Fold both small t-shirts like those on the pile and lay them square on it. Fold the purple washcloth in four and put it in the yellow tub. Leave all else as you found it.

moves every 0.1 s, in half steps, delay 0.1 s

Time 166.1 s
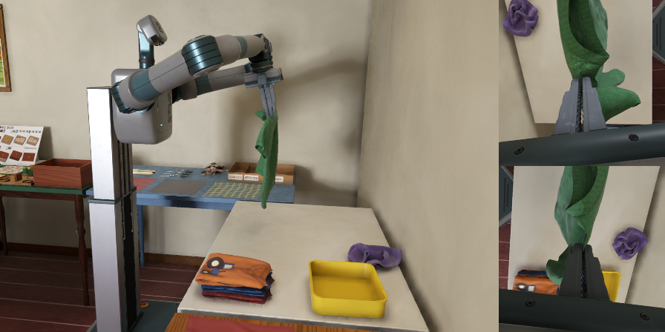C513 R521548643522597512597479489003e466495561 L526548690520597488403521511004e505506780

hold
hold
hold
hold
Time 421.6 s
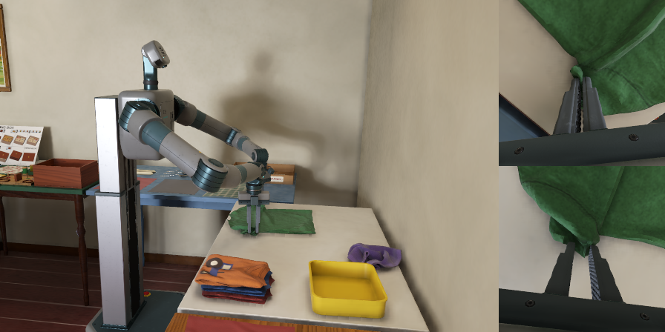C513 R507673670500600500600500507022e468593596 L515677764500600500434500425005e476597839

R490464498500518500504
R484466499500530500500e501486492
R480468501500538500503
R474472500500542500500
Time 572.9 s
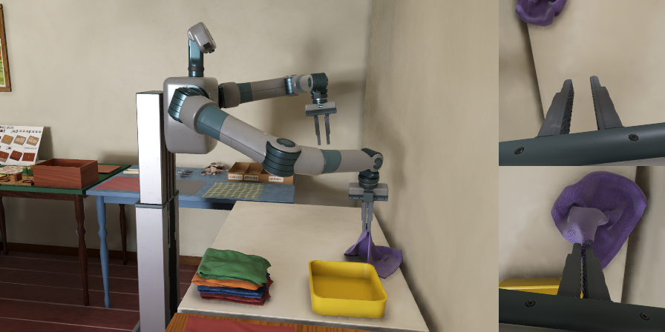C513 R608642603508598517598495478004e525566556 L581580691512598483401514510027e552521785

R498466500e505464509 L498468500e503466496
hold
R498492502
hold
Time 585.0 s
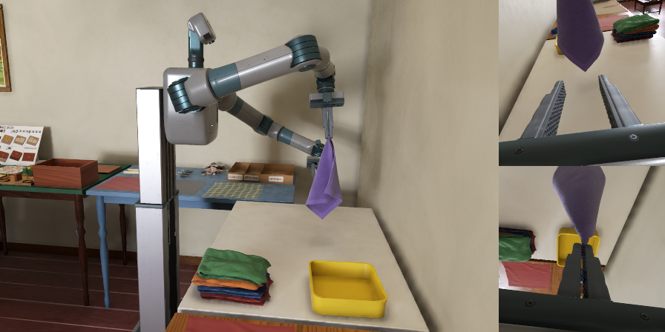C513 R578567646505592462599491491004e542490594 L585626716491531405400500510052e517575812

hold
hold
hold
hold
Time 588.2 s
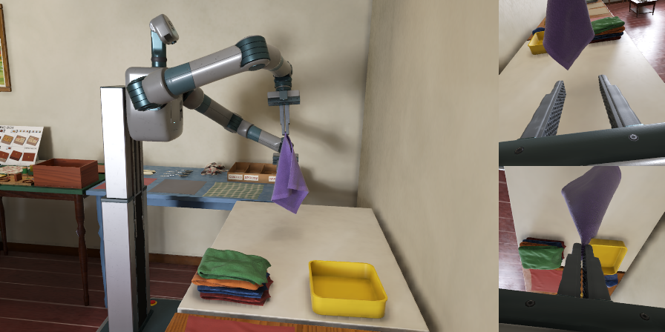C513 R538567664505592462599491492004e502490611 L544626733492531405400500509052e476575829

hold
hold
hold
hold
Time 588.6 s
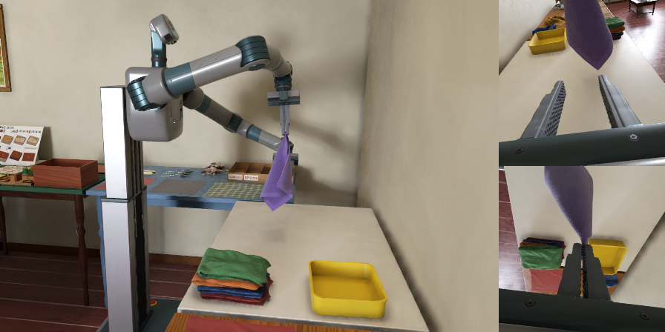C513 R538567664505592462599491492004e502490611 L544626733492531405400500509052e476575829

hold
hold
hold
hold
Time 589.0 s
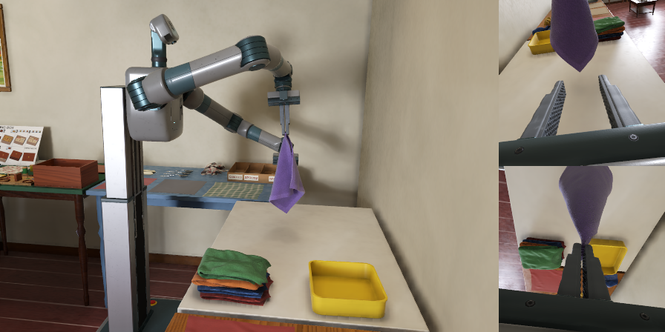C513 R538567664505592462599491492004e502490611 L544626733492531405400500509052e476575829

hold
hold
hold
hold
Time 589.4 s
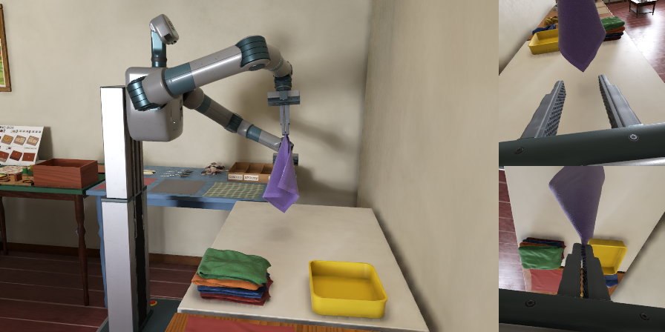C513 R538567664505592462599491492004e502490611 L544626733492531405400500509052e476575829

hold
hold
hold
hold
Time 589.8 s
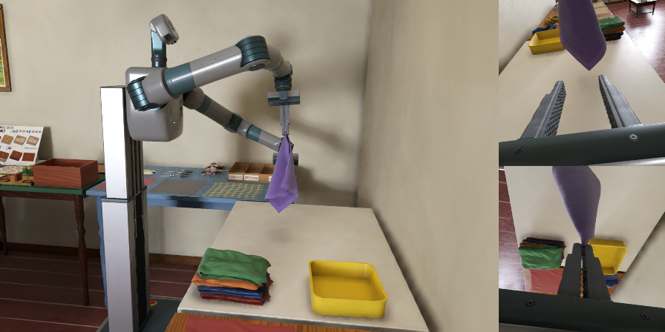C513 R538567664505592462599491492004e502490611 L544626733492531405400500509052e476575829

hold
hold
hold
hold
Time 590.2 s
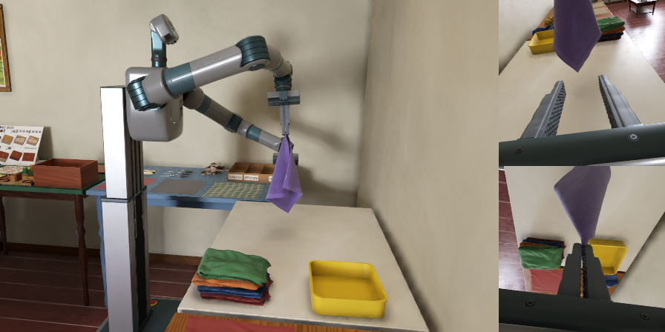C513 R538567664505592462599491492004e502490611 L544626733492531405400500509052e476575829

hold
hold
hold
hold
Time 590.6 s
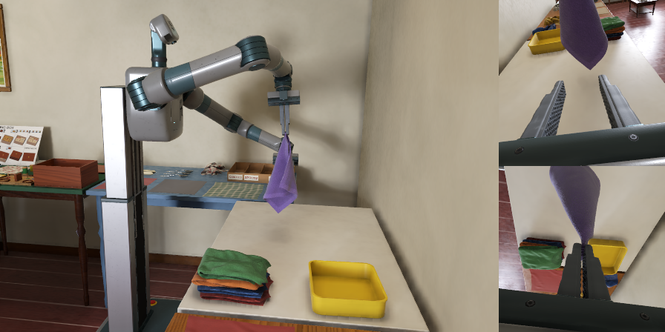C513 R538567664505592462599491492004e502490611 L544626733492531405400500509052e476575829

hold
hold
hold
hold
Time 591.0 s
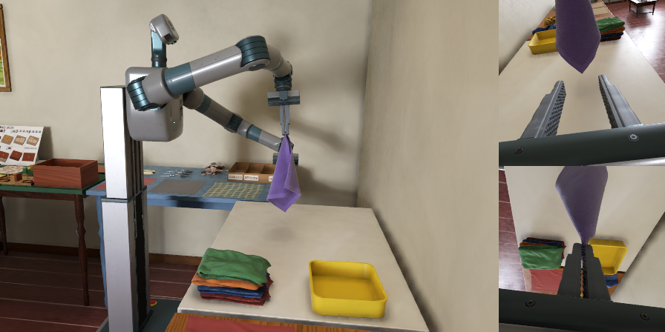C513 R538567664505592462599491492004e502490611 L544626733492531405400500509052e476575829

hold
hold
hold
hold
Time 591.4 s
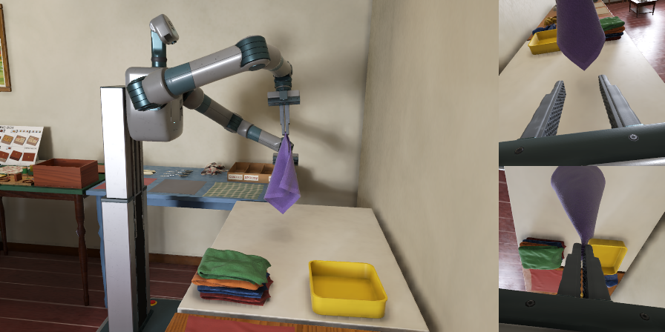C513 R538567664505592462599491492004e502490611 L544626733492531405400500509052e476575829

hold
hold
hold
hold
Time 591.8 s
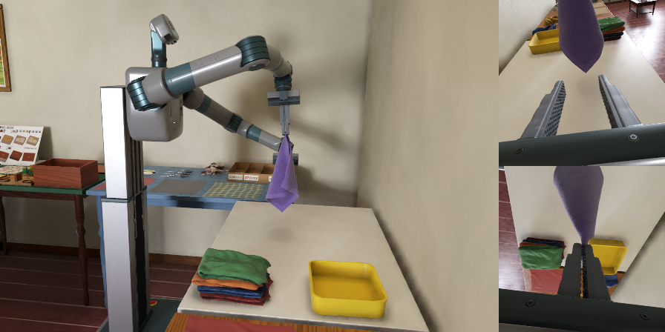C513 R538567664505592462599491492004e502490611 L544626733492531405400500509052e476575829

hold
hold
hold
hold
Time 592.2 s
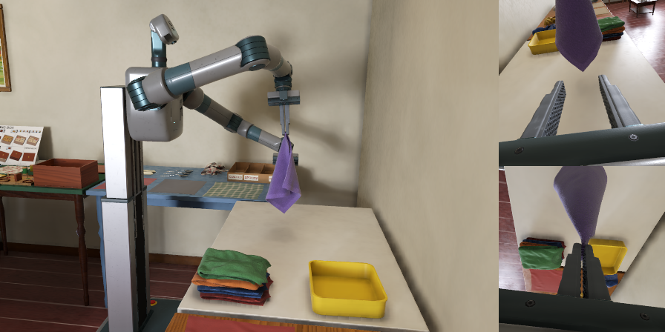C513 R538567664505592462599491492004e502490611 L544626733492531405400500509052e476575829

hold
hold
hold
R505500495500486500500 L501498496
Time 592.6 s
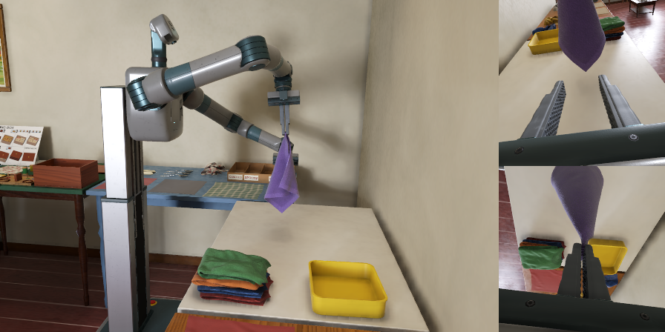C513 R538567664505592462599491492004e502490611 L544626733492531405400500509052e476575829

R511500494500472502500 L505498497
R516500490498462502500 L507498495
R518500491498460502500 L509496495
R518500491498460502500 L509496495
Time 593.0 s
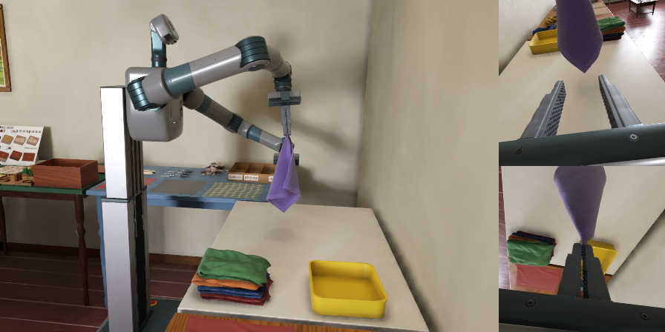C513 R540567663510592463599492507004e502491610 L545626733491531405400500509052e477575828

R517500493500460502500 L511496496500500500497
R517500493500460502500 L511498494
R515500492500458502500 L511498492
R515500492498458502500 L513498492
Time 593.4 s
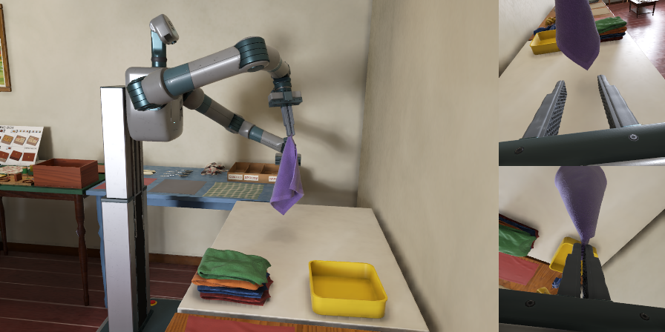C513 R543568662518592465595494531004e501492607 L547626732491531405400500509049e478576827

R517500493498458502500 L513496494
R517500493498460502500 L513496494
R517500495498460502500 L515498494
R515500494500460502500 L515498492e512514478
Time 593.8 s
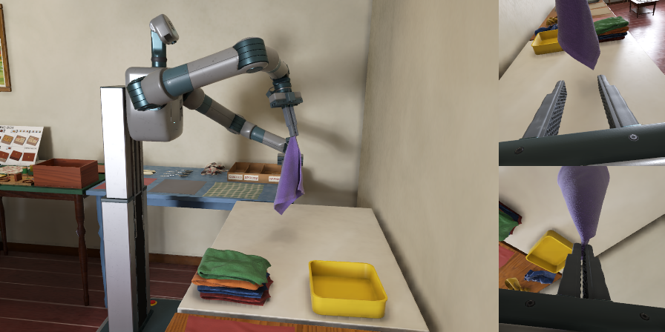C513 R547568661525592469584495554004e500492603 L550626732491531405400500509049e480576825

R515500492500460502500 L515498492e512516476
R515502492500460502500 L515498494
R515502494498460500500 L515498492
R515502494498458500500 L517498493
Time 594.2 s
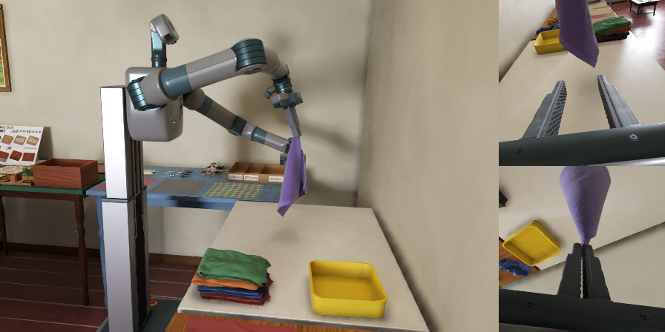C513 R550568660530592475569497572004e499494599 L553626731491531405400500509049e482578822

R515500494498458502500 L517498493
R515500494500460502500 L517498495
R515500494500460502500e492506476 L517496493
R515500494500460502500 L517496493
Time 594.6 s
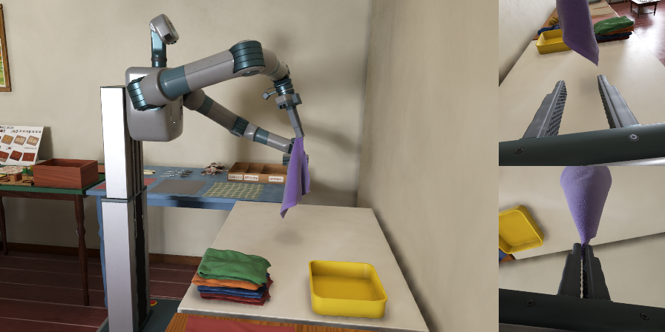C513 R553569660534592482549498587004e498495594 L557626730491530405400500509049e484579819

R515500494498458502500 L517496493
R513500496498458502500 L515498492
R515500494498460500500 L516498490
R519502495502466490500 L517498493
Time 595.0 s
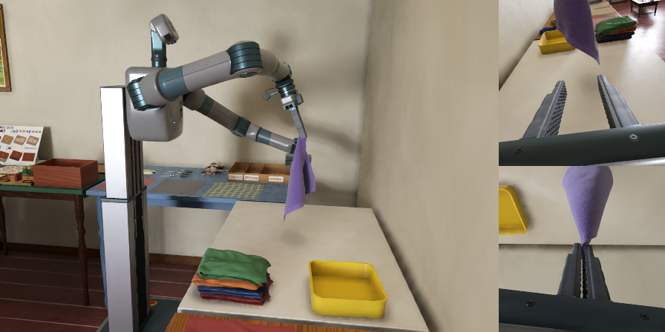C513 R556569659537593490526500596004e496496589 L560626729491530405400500509049e487579816

R523502494503472478500 L517498493
R527504494505476470500 L517498493
R527502494505478466500 L515496492500500500497
R529502495505478466500 L517496493
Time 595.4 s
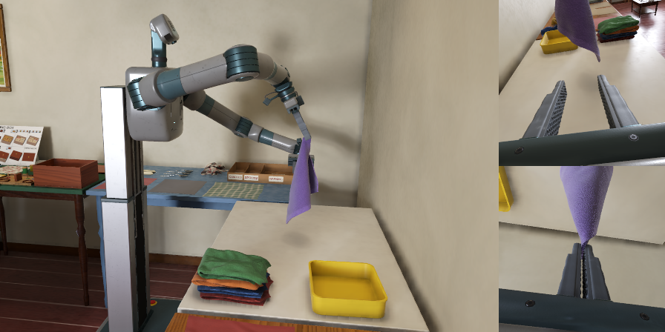C513 R561570658548587499509497600004e494499583 L564626728491531405400500509048e490579812

R529502495505478466500 L515498492
R529504495505478466500 L515498492
R527502496505478466500 L515498494
R525500498505478466500 L515496494
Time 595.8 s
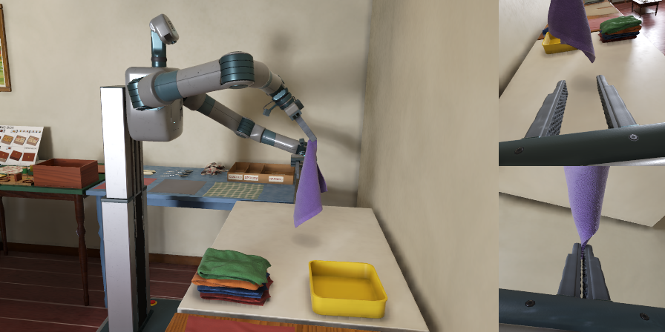C513 R566571658564576508495493600004e490505575 L567626727491530405400500509046e492579808

R525500496505478466500 L513496494
R525500496506478464500 L513498494
R525500496506478464500 L511498496
R525500498505478466500 L511498494
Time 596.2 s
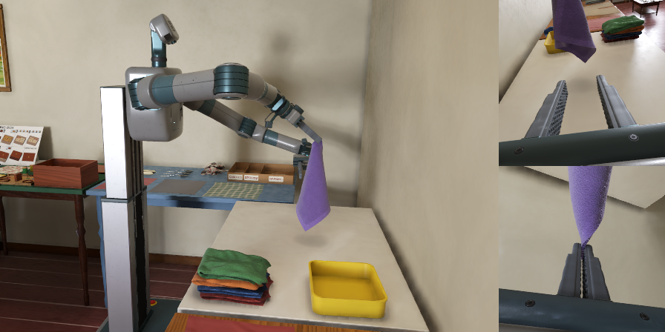C513 R571571657576562520480493598004e486513568 L570626726491530405400500509046e495579805

R525500498505478466500 L511498496
R525500498505478466500 L511496496
R522500500505478466500 L509498497
R516498503505480470500e470606473 L505496495
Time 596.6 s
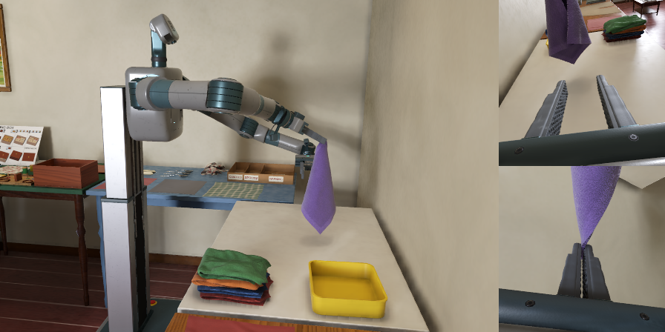C513 R576572657583545532467495594004e482524562 L572626725491530405400500509046e497578802

R512498502504482476500e465638480 L503498496
R511500498503486478500e461652488 L502498498
R511498492503490482500e466626497
Re479580503 L500498500
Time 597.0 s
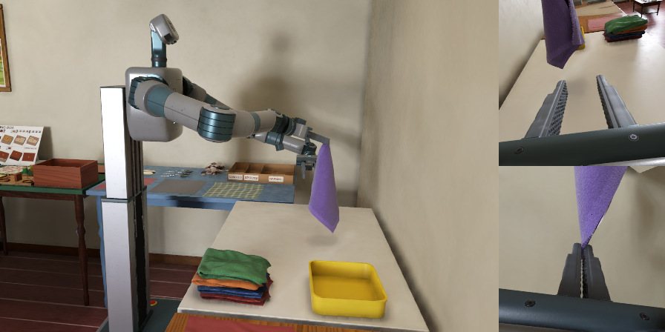C513 R579572657585532542456499590004e476543558 L573626725491530405400500509046e498578800

hold
hold
hold
hold
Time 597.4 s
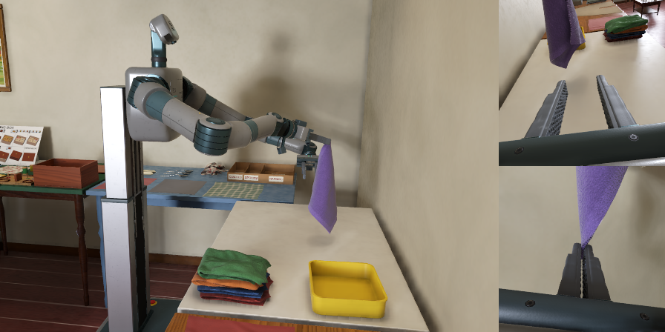C513 R580572656585529543455500589004e473553557 L574626725491531405400500509046e499578800

hold
hold
hold
hold
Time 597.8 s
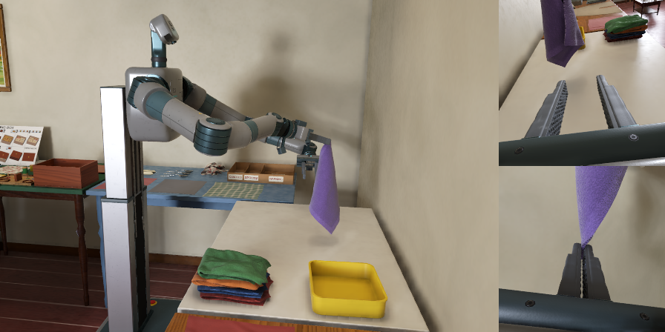C513 R580572656585529543455500589004e473553558 L574626725491531405400500509046e499578799

hold
hold
hold
hold
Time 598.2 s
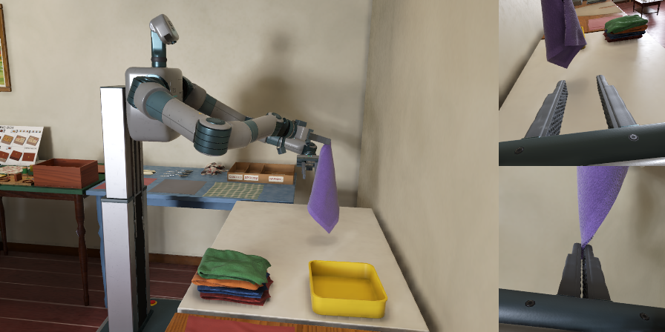C513 R580572657585529543455500589004e473553558 L574626725491531405400500509046e499578799

hold
hold
hold
hold
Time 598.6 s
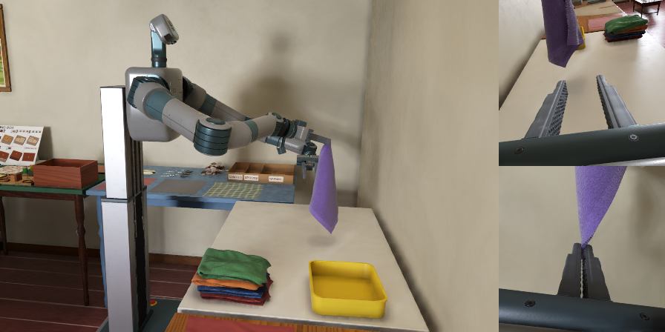C513 R580572657585529543455500589004e473553558 L574626725491531405400500509046e499578800

hold
hold
hold
hold
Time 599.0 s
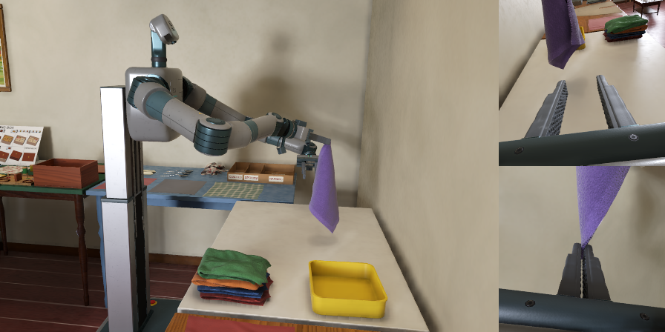C513 R580572657585529543455500589004e473553558 L574626725491531405400500509046e499578800

hold
hold
hold
hold
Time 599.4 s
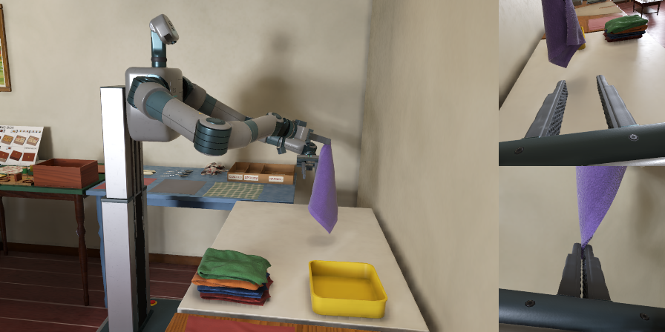C513 R580572657585529543455500589004e473553558 L574626725491531405400500509046e499578800

hold
hold
hold
hold
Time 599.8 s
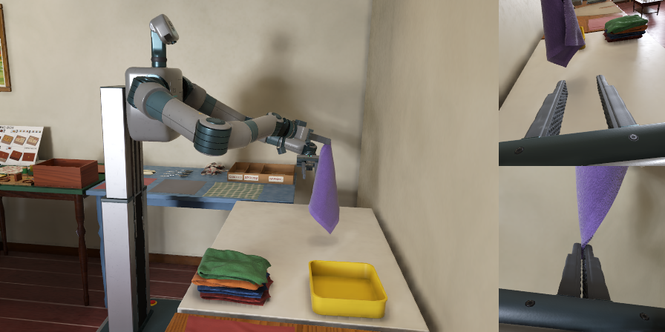C513 R580572657585529543455500589004e473553558 L574626725491531405400500509046e499578800

hold
hold
hold
hold
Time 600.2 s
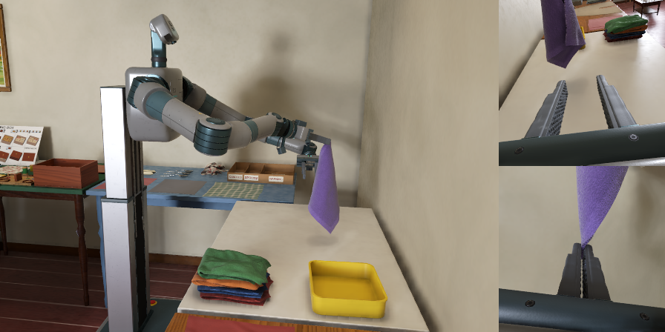C513 R580572657585529543455500589004e473553558 L574626725491531405400500509046e499578800

hold
hold
hold
hold
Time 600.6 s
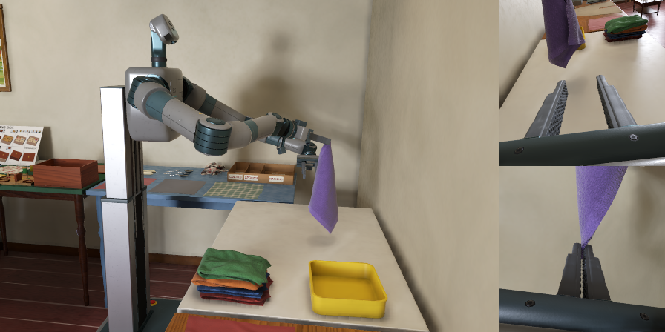C513 R580572657585529543455500589004e473553558 L574626725491531405400500509046e499578800

hold
hold
hold
hold
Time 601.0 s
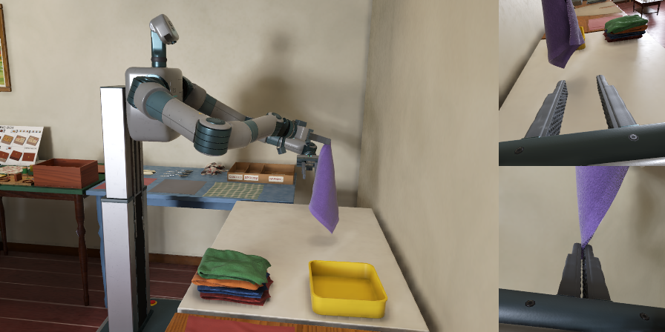C513 R580572657585529543455500589004e473553558 L574626725491531405400500509046e499578800

hold
hold
hold
hold
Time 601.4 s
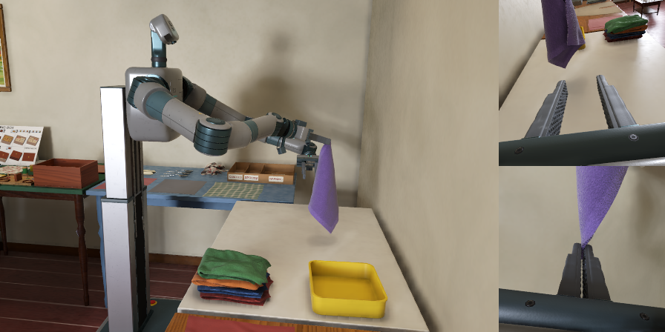C513 R580572657585529543455500589004e473553558 L574626725491531405400500509046e499578800

hold
hold
hold
hold
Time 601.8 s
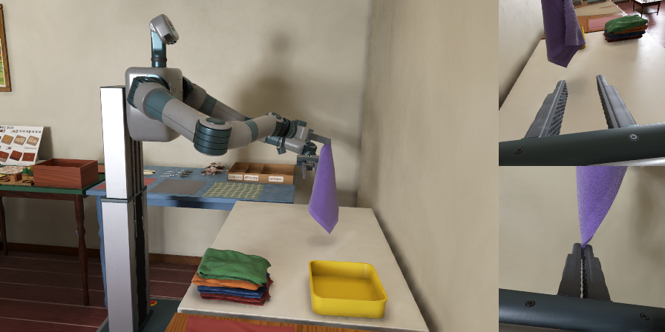C513 R580572657585529543455500589004e473553558 L574626725491531405400500509046e499578800

hold
hold
hold
hold
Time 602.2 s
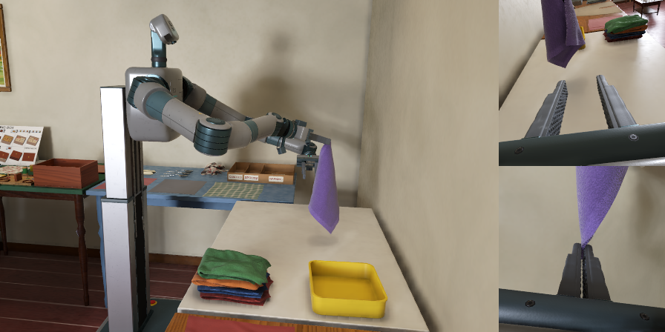C513 R580572657585529543455500589004e473553558 L574626725491531405400500509046e499578800

hold
hold
hold
hold
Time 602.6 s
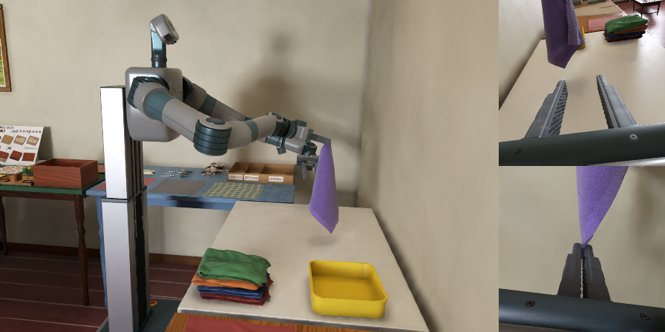C513 R580572657585529543455500589004e473553558 L574626725491531405400500509046e499578800

hold
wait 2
L509498479498504500497
L521500459496508499500
L529500444494510501496
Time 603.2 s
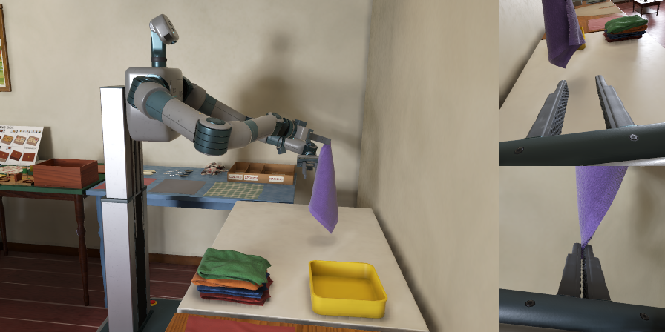C513 R579572657585529543455500589004e473553558 L574626724490530405401500510043e499578798

L522500449496508501500
L510496465e556468365
Le531478418
hold
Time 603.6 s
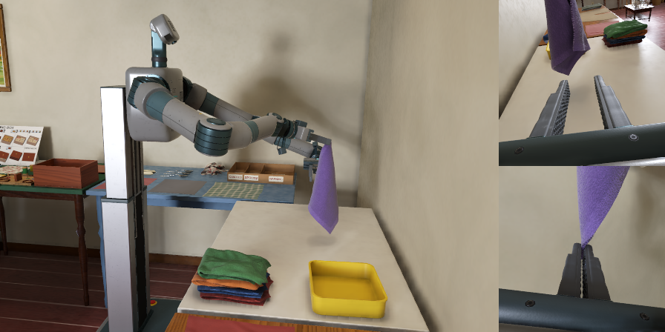C513 R580572656585529543455500589004e473553558 L579627716486527405401500515039e510574775

L488496500500500500500
hold
hold
hold
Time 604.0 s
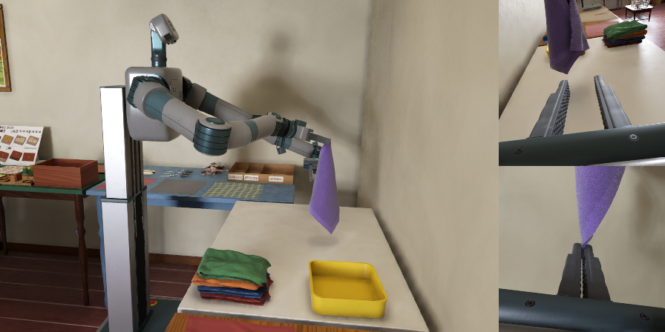C513 R579572657585529543455500589004e473553558 L579627716486527405401500515039e511573770

hold
hold
hold
hold
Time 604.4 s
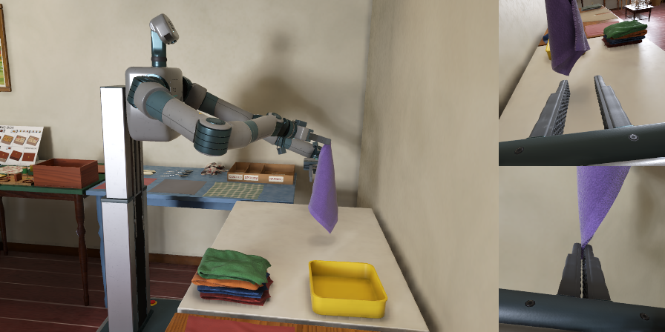C513 R580572656585529543455500589004e473553558 L579627716486527405401500515039e511573770

hold
hold
hold
hold
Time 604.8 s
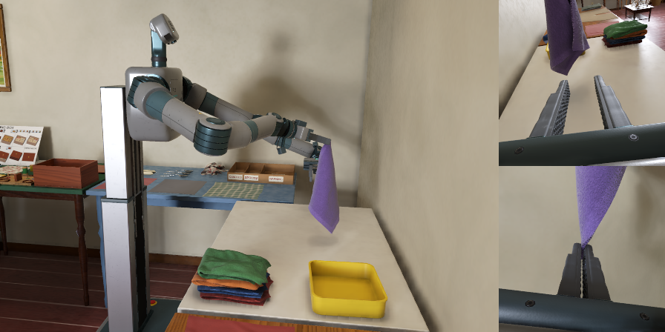C513 R580572656585529543455500589004e473553558 L579627716486527405401500515039e511573770

hold
hold
hold
hold
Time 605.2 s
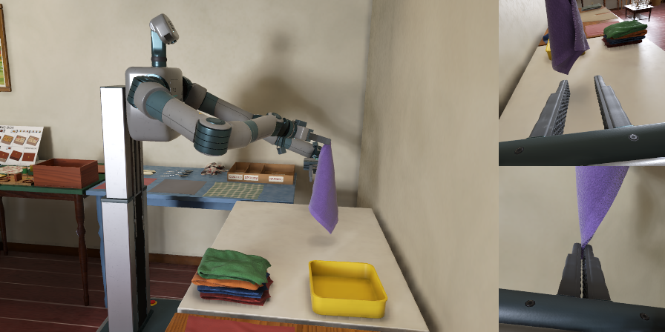C513 R580572656585529543455500589004e473553558 L579627716486527405401500515039e511573770

hold
hold
hold
hold
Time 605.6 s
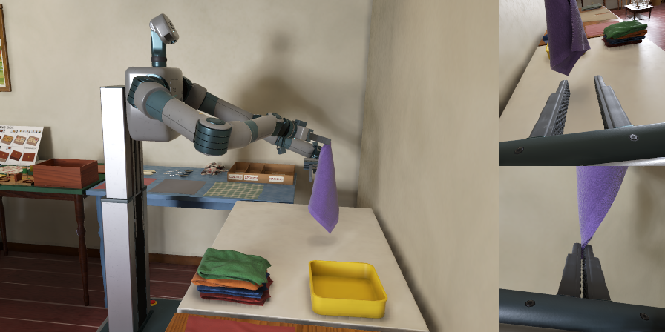C513 R580572656585529543455500589004e473553558 L579627716486527405401500515039e511573770

hold
hold
hold
hold
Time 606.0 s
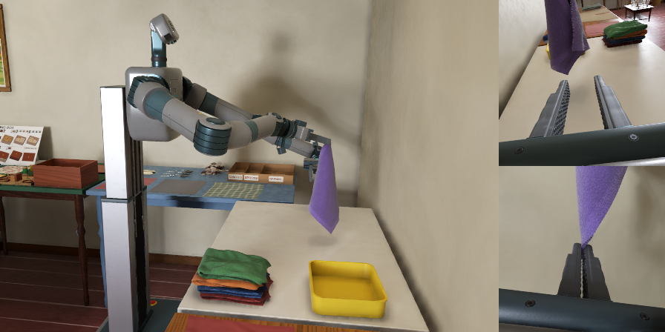C513 R580572656585529543455500589004e473553558 L579627716486527405401500515039e511573770

hold
hold
hold
hold
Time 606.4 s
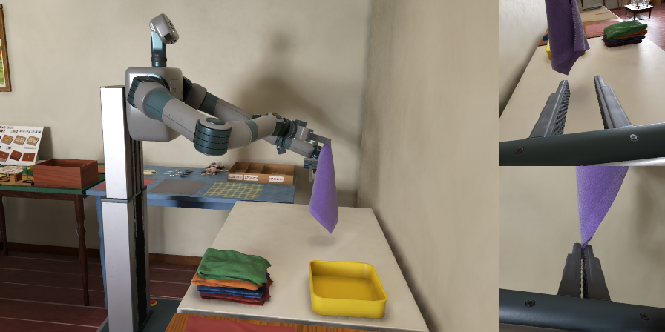C513 R580572656585529543455500589004e473553558 L579627716486527405401500515039e511573770

hold
hold
hold
R494494501500498500500 L486490498500502500497e488512522
R488490502500496500500e498502500 L480484497e481528546
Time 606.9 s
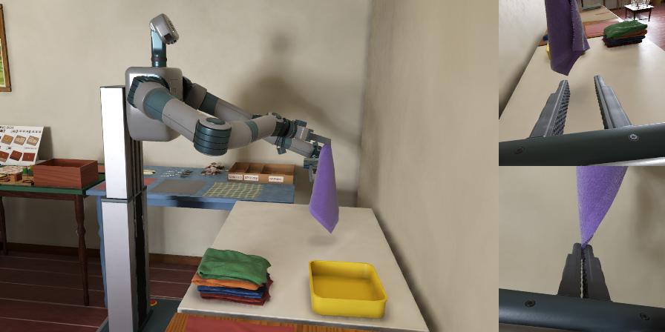C513 R580572656585529543455500589004e473553558 L579627716486527405401500515039e511573770

R481484505498492500500e495500495 L474478496498504500500e471532558
R474480510498490502500e493496493 L470472497496504499500e474526550
R468476511498486502500e492480487 L466468495496506499500
R464472512500484502500e493462483 L465468492496508499500
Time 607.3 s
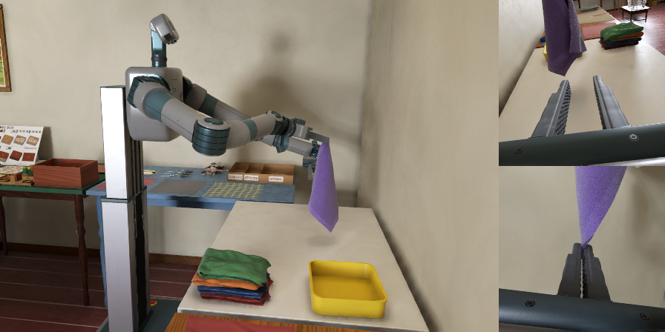C513 R577570657584530546452500588004e472553556 L577624715484527405401500517036e506578780

R460468512497482504500e491456480 L463466490496508499500
R458466511497482504500e491450480 L461464490496508499500
R453464513497480504500e491442480 L461460492498508502500
R453464515497480504500e491436480 L459462491498510502500
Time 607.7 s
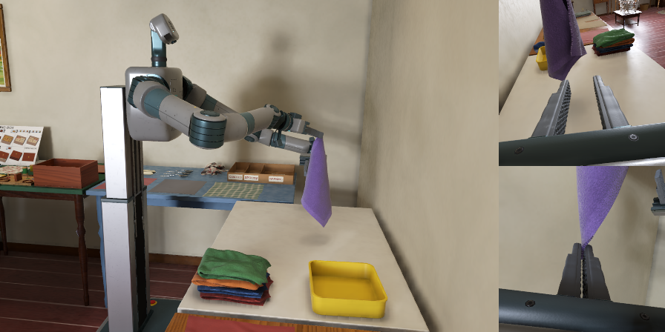C513 R571565659578532553444500583004e470546553 L571619714480525405402500521036e502580788

R453464513497480504500 L461462492496510501500
R453464515497480504500 L461462490496510499500
R456466511497480504500 L465464492496510499500
R458468511497482504500e493430491 L465466490496508499500
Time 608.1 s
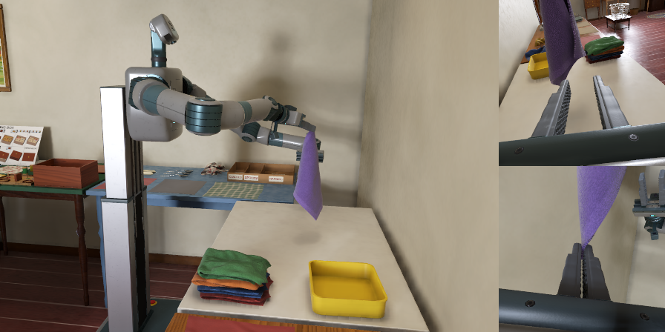C513 R564560661571534561434500576004e468536549 L565613712474523406404500527036e500581793

R462472510497484504500 L469470493496508501500
R468476511497486504500 L471474493498506502500
R474482510498488502500 L476476496498506502500
R481486507 L480482497
